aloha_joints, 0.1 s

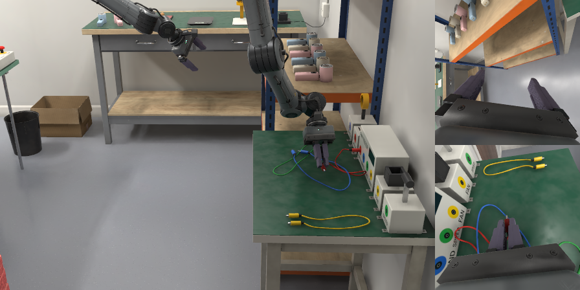R joints -3 19 -35 61 66 -85 -90, 208 -442 60, -37 -61 -70, -85 52 0, 11. L joints -58 40 -24 130 35 -24 129, 212 269 257, 71 0 -71, -66 -35 -66, 94. Torso joints 708. Base. Camera -935 -1465 833, 53 74 -42, 81 -59 -2
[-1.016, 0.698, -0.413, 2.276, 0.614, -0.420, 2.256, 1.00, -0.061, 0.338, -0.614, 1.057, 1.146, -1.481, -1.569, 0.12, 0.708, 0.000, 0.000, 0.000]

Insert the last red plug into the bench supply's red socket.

[-1.017, 0.699, -0.413, 2.277, 0.614, -0.420, 2.256, 1.00, -0.023, 0.348, -0.768, 1.071, 1.153, -1.416, -1.634, 0.00, 0.708, 0.000, 0.000, 0.000]
